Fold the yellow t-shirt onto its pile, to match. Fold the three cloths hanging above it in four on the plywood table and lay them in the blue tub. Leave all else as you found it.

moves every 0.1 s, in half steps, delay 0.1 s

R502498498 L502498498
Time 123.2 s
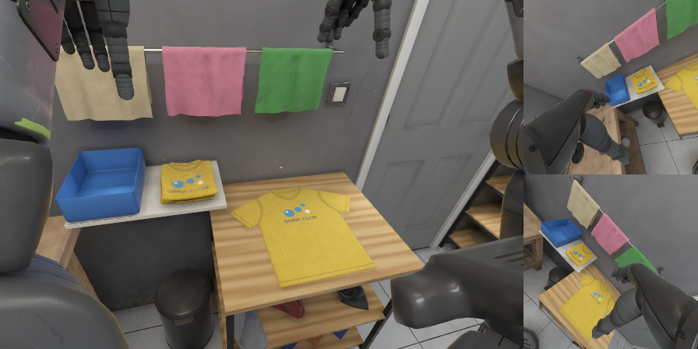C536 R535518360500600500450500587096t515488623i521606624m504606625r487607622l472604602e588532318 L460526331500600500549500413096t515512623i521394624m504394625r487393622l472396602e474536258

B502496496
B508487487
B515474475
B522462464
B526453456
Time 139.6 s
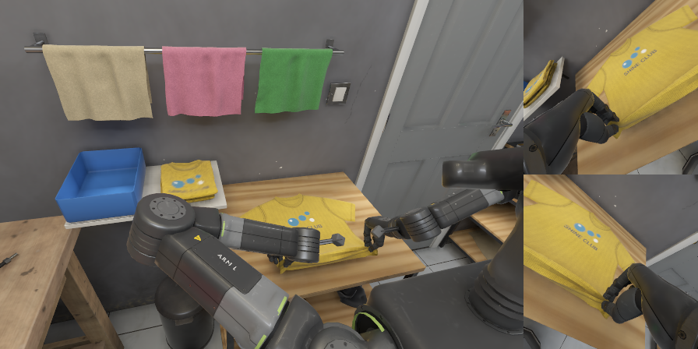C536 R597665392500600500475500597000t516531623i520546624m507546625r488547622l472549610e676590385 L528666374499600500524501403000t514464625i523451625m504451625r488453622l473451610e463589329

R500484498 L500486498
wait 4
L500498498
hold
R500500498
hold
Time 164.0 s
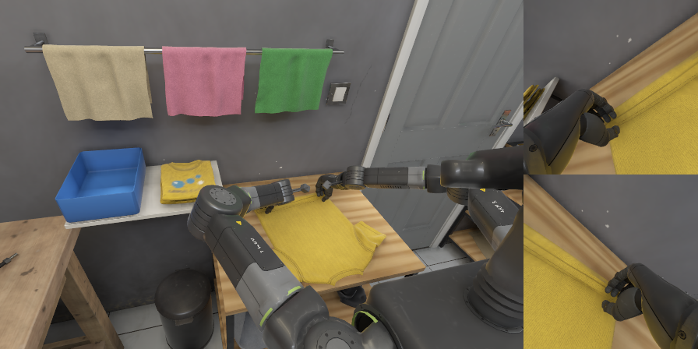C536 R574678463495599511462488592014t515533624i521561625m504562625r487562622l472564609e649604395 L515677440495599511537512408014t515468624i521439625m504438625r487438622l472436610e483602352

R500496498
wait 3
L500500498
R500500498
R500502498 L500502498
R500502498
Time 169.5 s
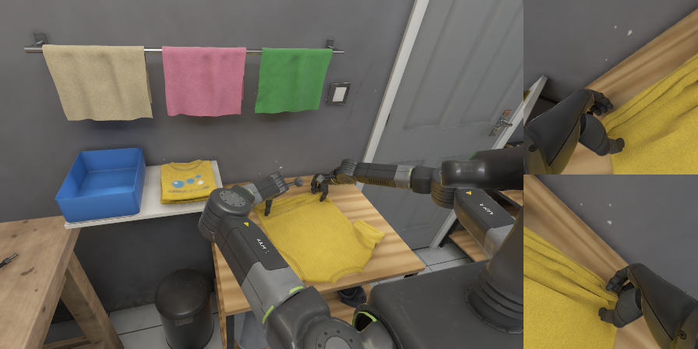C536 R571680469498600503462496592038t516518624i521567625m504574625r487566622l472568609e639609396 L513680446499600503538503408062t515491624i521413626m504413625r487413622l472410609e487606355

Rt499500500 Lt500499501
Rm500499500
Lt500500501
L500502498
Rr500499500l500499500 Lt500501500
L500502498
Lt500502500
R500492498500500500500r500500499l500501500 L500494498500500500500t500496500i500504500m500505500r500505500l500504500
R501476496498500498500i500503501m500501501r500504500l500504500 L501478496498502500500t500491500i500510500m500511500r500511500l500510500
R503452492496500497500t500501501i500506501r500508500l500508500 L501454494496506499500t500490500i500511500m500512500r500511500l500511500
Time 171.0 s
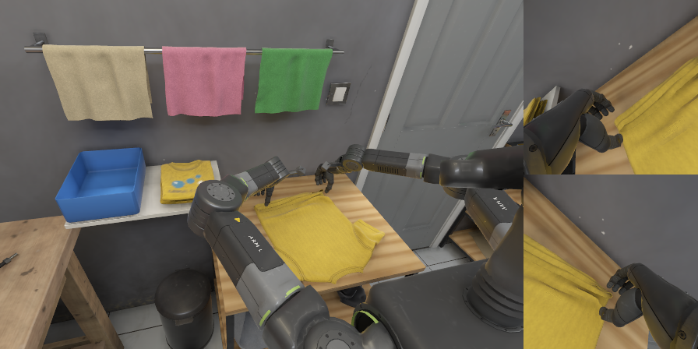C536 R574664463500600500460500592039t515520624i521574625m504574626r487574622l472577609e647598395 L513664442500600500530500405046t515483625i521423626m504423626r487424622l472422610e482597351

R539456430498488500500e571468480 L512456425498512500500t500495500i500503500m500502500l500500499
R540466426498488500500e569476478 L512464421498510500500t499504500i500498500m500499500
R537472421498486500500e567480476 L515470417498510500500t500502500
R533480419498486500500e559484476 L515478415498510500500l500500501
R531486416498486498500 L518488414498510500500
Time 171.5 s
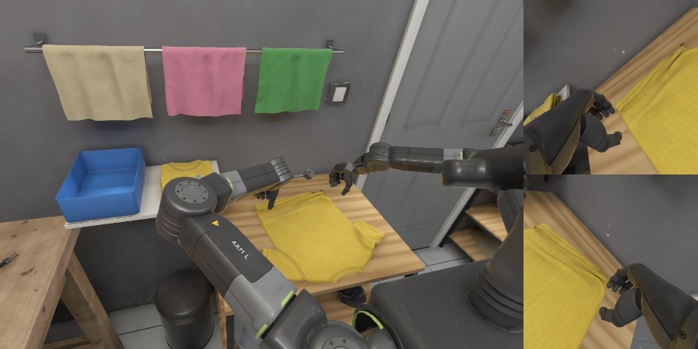C536 R583653445500600501451499587039t515520624i521574626m504574626r487575622l472577609e666589389 L516653422499600501520501402039t515480624i521426625m504425625r487425622l472423608e471588338

R526490413500486500500 L520492414500510498500m500501500
R524498411500486500500 L522500413498510498500
R522500411498486500500 L522500413498510500500
R522500413498486500500e541498473 L522500413498510500500e480494464
R522500413498486500500e540496473 L524498413500510500500
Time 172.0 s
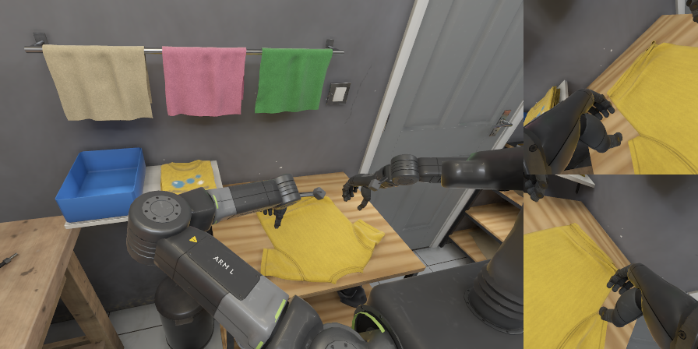C536 R590652423500600501441499580039t515520624i521574626m504574626r487575622l472577609e680589382 L521652400500600500512500401040t515481624i521426625m504426625r487425622l472423610e462588327

R521498420498486500500 L521498420500510500500
R516500436498490500500 L516500436
R509498461500494500500 L511498459498504500500
R505498483 L506498481
hold
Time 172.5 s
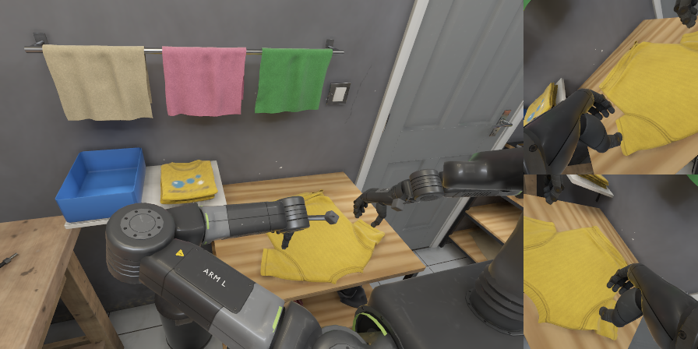C536 R595652405500600501433499574039t515520624i521574626m504574626r487575622l472577609e689589376 L526652381500600501504501400040t515481624i521426625m504426625r487425622l472423610e458588319

hold
hold
B497500500
B486500499
B474500499
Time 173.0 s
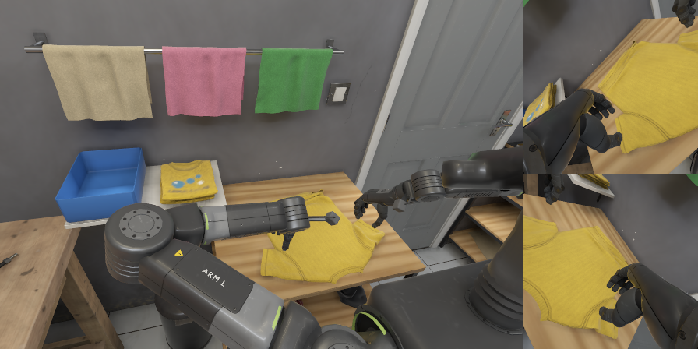C536 R595652405500600500433500574039t515520624i521574626m504574626r487575622l472577609e689589375 L526652381500600500504500400040t515481624i521426625m504426625r487425622l472423610e459588319

R502494488 B470500499
B478500499
hold
hold
hold
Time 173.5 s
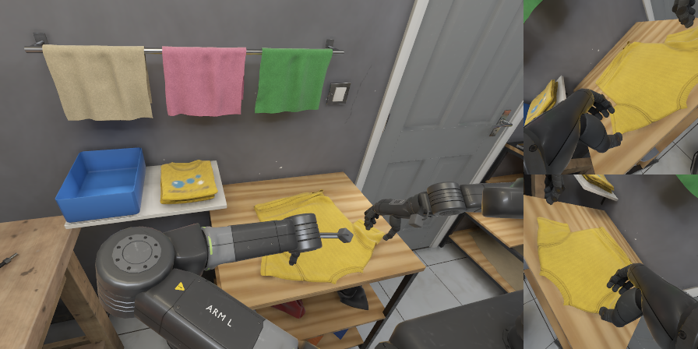C536 R599651392500600501433499574039t515520624i521574626m504574626r487575622l472577609e692589365 L530651369500600501504501400040t515481624i521426625m504426625r487425622l472423610e461588309

hold
hold
hold
hold
hold
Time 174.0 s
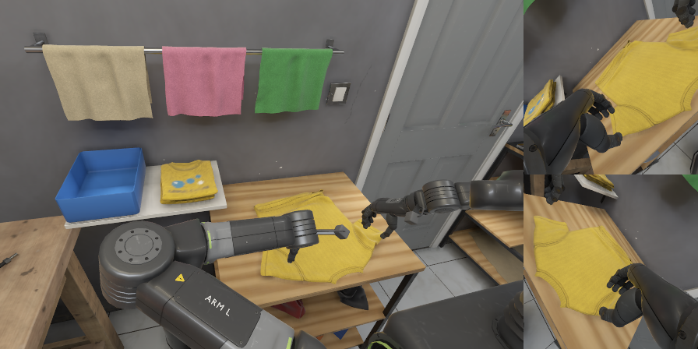C536 R598652394500600500433500574039t515520624i521574626m504574626r487575622l472577609e692589365 L529652371500600500504500400040t515481624i521426625m504426625r487425622l472423610e461587309

hold
L500500500
hold
R502502500 L506500499
R506506503500498500500 L514506502500502500500
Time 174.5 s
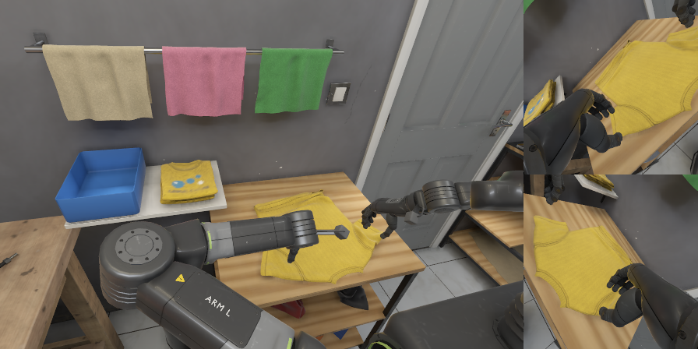C536 R598652394500600500433500574039t515520624i521574626m504574626r487575622l472577609e692589365 L529652371500600500504500400040t515481624i521426625m504426625r487425622l472423610e462588310

R509514508500496500500 L521514506500504500500
R510520512500494500500 L529520509502504500500
R510524512500494500500 L531522510502504500500
R510526512500496500500 L529524507500504500500
R508528510502496500500 L527528507500504500500
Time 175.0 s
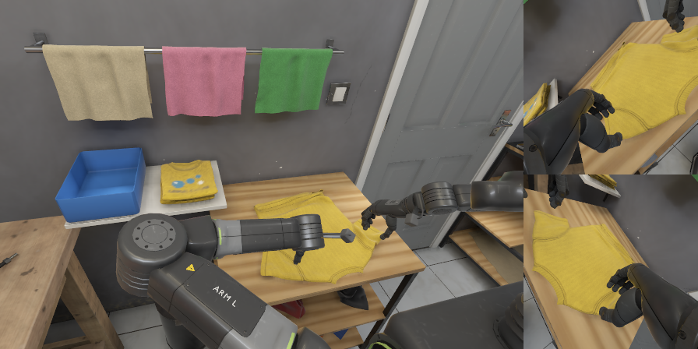C536 R600657397500600500430500571039t515520624i521574626m504574626r487575622l472577609e694592365 L535657374500600500501500400040t515481624i521426625m504426625r487425622l472423610e466590318

R506528509502496500500 L525530507502504500500
R506530509500496502500 L523530506502504498500
R507532507 L519530506e518516526
R505534505502498500500 L517534505500502500500e516514525
R503536505 L516536503
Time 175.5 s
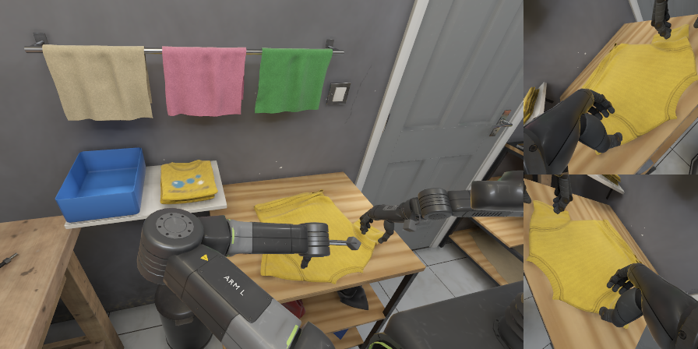C536 R602664400499600500428499569039t515520624i521574626m504574626r487575622l472577609e694596365 L541664376500600501498501400040t515481624i521426625m504426625r487425622l472423610e469593324

R503536505 L512538502
R502536502 L508536501
R500538500 L504538501
R500538500500500500500e495512507 L504538501
R500530498 L502532498
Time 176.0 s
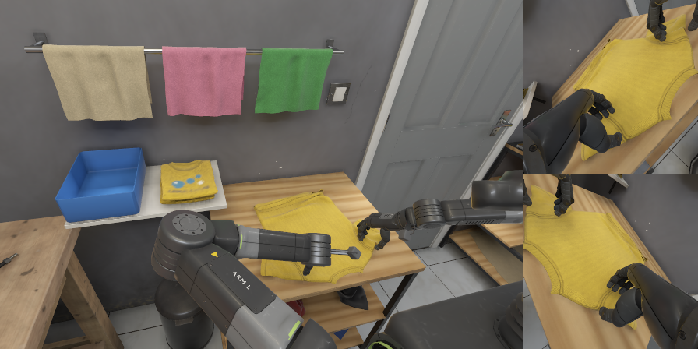C536 R603676401499600501428499569039t515520624i521574626m504574626r487575622l472577609e693602366 L544676377500600501497501400040t515481624i521426625m504426625r487425622l472423610e472601330

R500520498 L500522498
R500510498 L498510498
hold
hold
R498498498
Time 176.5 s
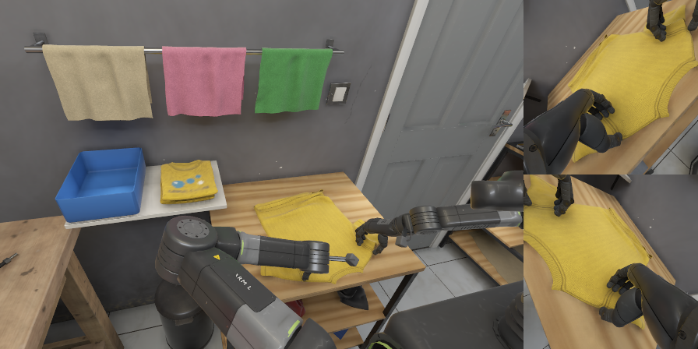C536 R603680401499600501428499569039t515520624i521574626m504574626r487575622l472577609e692603367 L544680377500600501497501400040t515481624i521426625m504426625r487425622l472423610e472604330

R498500498 L500500498
R500502498 L500502498
R500502498 L500504498
R500502498
R498502498 L498502498
Rm500501500 Lm500499500
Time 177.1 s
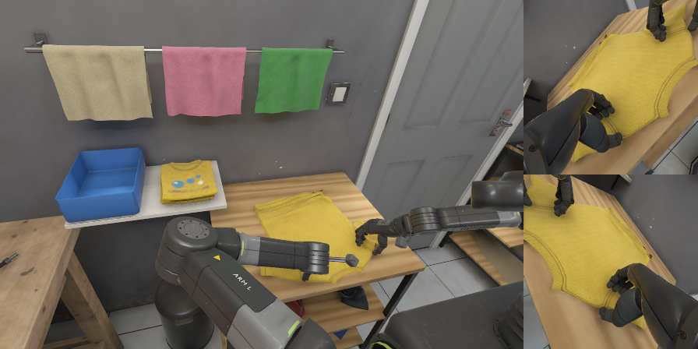C536 R603681401499600501428499569039t515520624i521574625m504574625r487575622l472577609e692603367 L544681377500600501497501400040t515481624i521426625m504426625r487425622l472423610e472604330

hold
Rm499501500
Rt500501500i500499500m499499500r500499500 Lm500500501r500501500
R500502498t500505500i500495500m500495500r500495500l500496500 Lt500495500i500504500m500504500r500505500l500504500
hold
Rt500504500i500495500m500495500r500495500l500496500 Li500504500m500505500r500505500l500504500
Rt500504500i500494500m500495500r500495500l500495500 L500504498t500496500i500504500m500504500r500505500l500505500
Ri500494500m500495500r500495500 Li500504500m500504500r500505500
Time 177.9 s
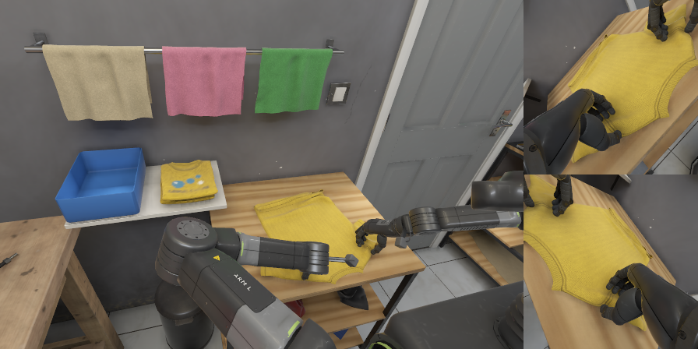C536 R602681401499600501428498569030t515524624i521570626m504569625r487569622l472572609e692604367 L544681377500600501497501400032t515477624i521429625m504430625r487431622l472427610e472604330

Rt500503500i500494500m500495500r500495500l500495500 L501502496t500496500i500504500m500504500r500505500l500505500
Rt500504500i500494500m500495500r500495500l501494500 Lt500496500i500504500m500504500r500505500l500505500
Ri500494500m500495500r500495500l501494500 Lt500496500i500504500m500504500r500505500l500506500
Rt500504500i500493499m500495500r500495500l500494500 Lt500496500i500504500m500504500r500505500l501506500
Rt500504500i500493499m500495500r500495500l500494500 Lt500496500i500504500m500504500r500505500l501506500
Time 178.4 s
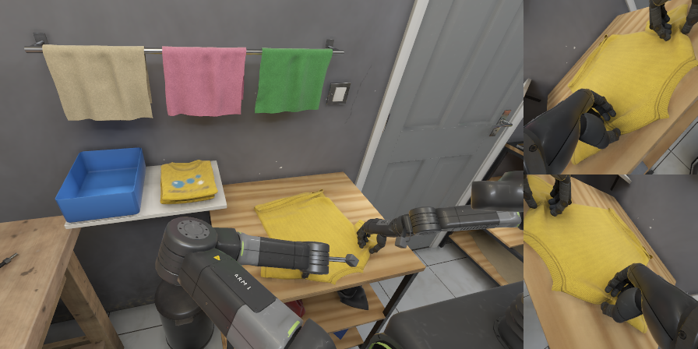C536 R602681401499600501428498569016t515530624i521561626m504560625r487560622l473563610e692604367 L545681377500600501497501400021t515471624i521435625m504436625r487439622l472437610e473604330

Rt500504500i500493500m500495500r500495500l500494500 L498504498t500496500i500504500m500504500r500505500l500506500
Rt500504500m500495500r500495500l500494500 Lt500495500i500505500m500504500r500505500l500506500
Rt500505500i500494500m500495500r500495500l500494500 L499502496t500495500i500505500m500505500r500505500l500506500
Rt499505500i500492499m500495500r500495500l500494500 Lt500495500i500505500m500505500r500506500l500506500
Rt499505500i500492498m500494500r500495500l500494500 L499504496t500495500i500505500m500505500r500506500l500506499
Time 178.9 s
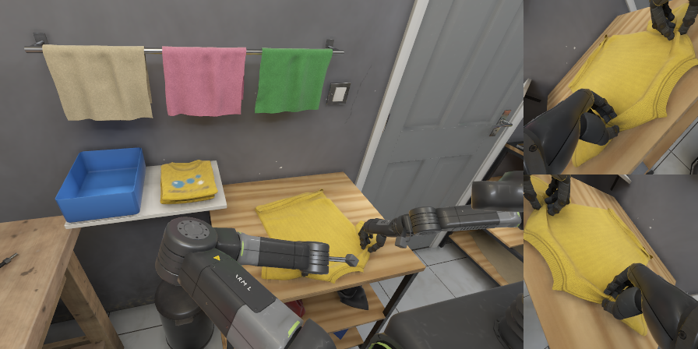C536 R602680401499600501428498569003t515536625i521554626m504553626r487553622l472553610e692604367 L545681377500600501497501400008t515465625i521441626m504442625r487447622l472446610e473604330

Rt500506500i500493498m500494500r500494500 Lt500495500i500506500m500505500r500506500l500505499
Rt500507499m500494499 Lt500494500i500506500m500505500
Rt500506498m500498499 L499504496t500494500i500507500m500505500
Rt501519494i499489496m501494497 Lt500492499i500507498m500506499
Rt503529488i498484493m501491496 L499504496t500493498i499505498m500503499
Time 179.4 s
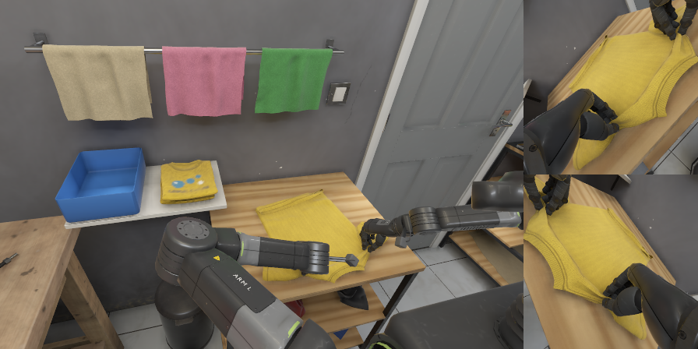C536 R602680401499600501428498569000t515536625i522551626m503550626r487547622l472549610e692603367 L545680377500600502497502400002t515463626i521446627m504446626r487453622l472451609e472604330

Rt504534484i497481491m501490494 Lt501480493i499510496m500506497
R502502498 L499504496t503469487i498515494m501509495
R502502498m502491495 Lt504463483i498518492m501511495
hold
Rt503532485
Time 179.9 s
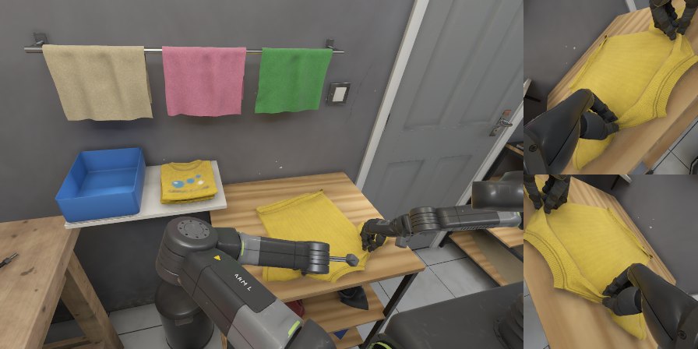C536 R603681401499600501428499569000t516539625i522551626m504549625r487547622l472549610e692603367 L545680377500600501497501400000t515462626i521448626m504447626r487453622l472451609e473604330

hold
R500504498 L498502498
hold
hold
R500502498 L498504498
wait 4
L498502498
hold
R500504498
L498504498
R500502498
hold
hold
hold
R500490500 L496490499500500500500
R500474502500502500500 L495476503502500500500
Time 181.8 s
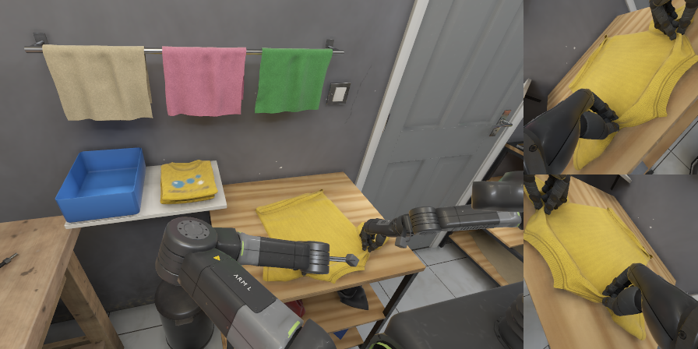C536 R603680401499600501428499569000t516539625i523551626m505549626r487547622l472549610e692603367 L545680377500600501497501400000t516462626i522447626m504447626r487453622l472451609e472604330

R497456506502502502500 L492458509504502499500
R495442505503504505500 L490444510504502499500
R495436507505504505500 L490438512504502499500e489460482
R492438511506504503500 L489438516506502501500e493460484
R491442517504504503500 L488442522506502501500e493464484
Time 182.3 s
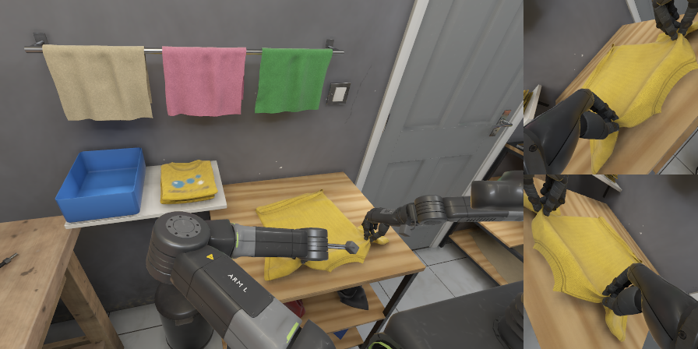C536 R601668403496600503430495571000t516539625i523551626m505549626r487547622l472549610e694599365 L543668380501600505496505400000t516461626i522447626m504447626r487453622l472451609e470598327

R488444520503504505500 L485444526506502499500
R487444524505504505500 L483444527508504499500
R486446524507504505500 L481446527508504499500
R485446526507504505500e489478504 L482448529508502499500
R485448528505504505500e487476506 L482448533508502499500e497486491
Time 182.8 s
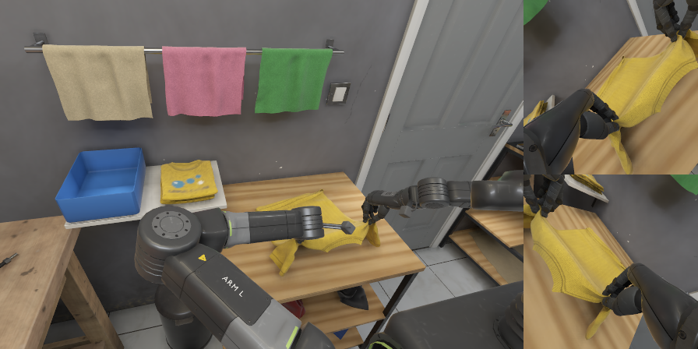C536 R598653410492599509433488573000t516539625i523551626m505549626r487547622l472549610e693593365 L538653389501599512493512401000t516461626i522447626m504447626r487453622l472451609e468590321

R482450529505504505500e484478507 L480452533508502499500e498484487
R484454532507504505500 L479454535508502499500e496482487
R482450531507504505500 L479450535508502499500
R484452532507504505500 L481452535508502499500
R484452532507504505500 L481452537510502500500
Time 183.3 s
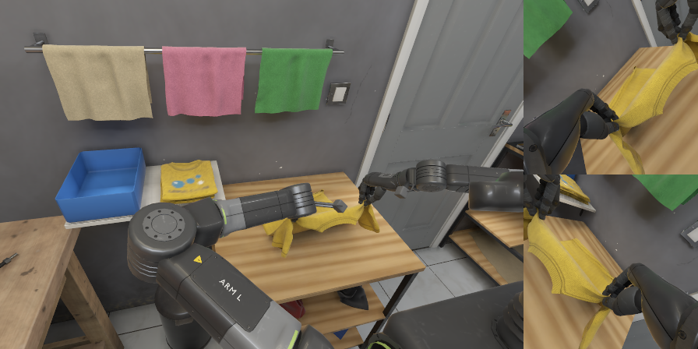C536 R593640419488598514436481575000t516539625i523551626m505549626r487547622l472549610e689589367 L533640399502598518491519402000t516461626i522447627m504447626r487453622l472451609e467586318

R484454532507504505500 L481454537510502500500
R482454531507504505500 L481454537508500499500
R484454534507504505500e478480508 L481452535509500497500
R484452534507504505500 L481452535509500497500
R486450532507502505500 L481452535508500499500
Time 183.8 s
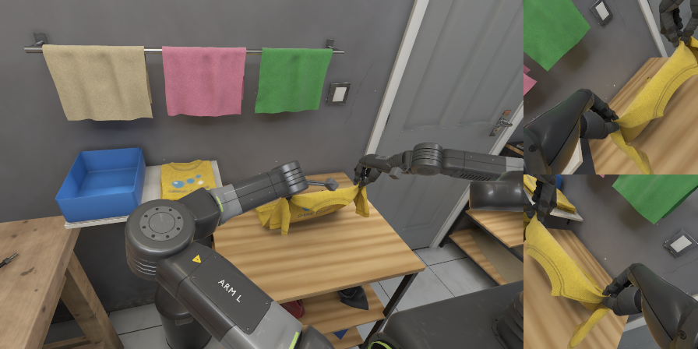C536 R589628429484597520440474576000t516539625i523551626m505549626r487547622l472549610e684584369 L528628409503597526491526404000t516461626i522447627m504447626r487453622l472451609e467583318

R486454530507502505500 L483454536508500499500
R486452532507504505500 L485452538510500500500e508486503
R486454532507504505500 L485454538510500500500
R486452534507502505500 L483454536510500500500
R486452534507502505500 L483452538508500499500
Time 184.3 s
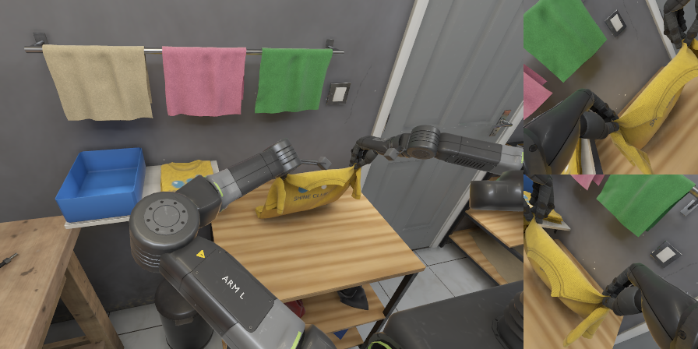C536 R585617438480594526443467575000t516539625i523551626m505549626r487547622l472549610e679582371 L524617420503594533491533406000t516461626i522447627m504447626r487453622l472451609e469580319

R486454534507502505500e474484508 L483452538508500499500
R486454534509502506500 L483454538510500500500
R485454536509502506500 L483454538510500500500
R485454536507504505500 L485454540511500498500
R487456536507504505500 L485456540509500497500e517492517
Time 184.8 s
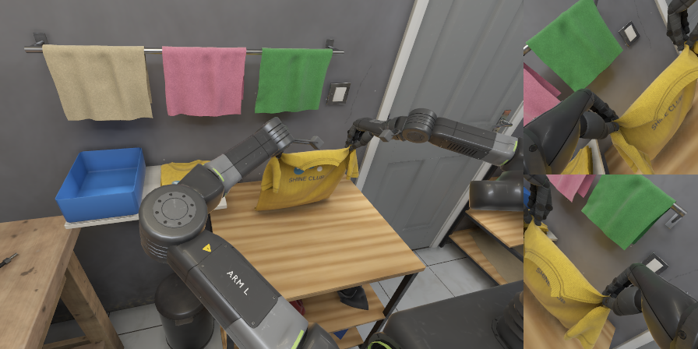C536 R581606447476592532446460574000t516539625i523551626m505549626r487547622l472549610e674579373 L520606429504592540491540409000t516461626i522447627m504447626r487453622l472451609e472579322

R487456536507502505500 L483458540508500499500e519490518
R485456536509502506500 L485454540510500500500
R485456536509502506500 L485456540510498500500
R488458534508502503500 L485458540510500500500
R491466529506502503500 L486466532508500499500
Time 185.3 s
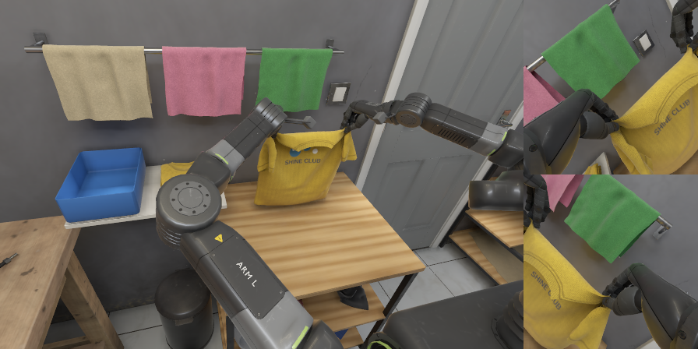C536 R577594458473588539450453572000t516539625i523551626m505549626r487547622l472549610e665577376 L515594442505588547491547412000t516461626i522447627m504447627r487453622l472451609e478577328

R492476521506500503500 L490474523506500499500
R496486509504500503500 L496484509
hold
hold
hold
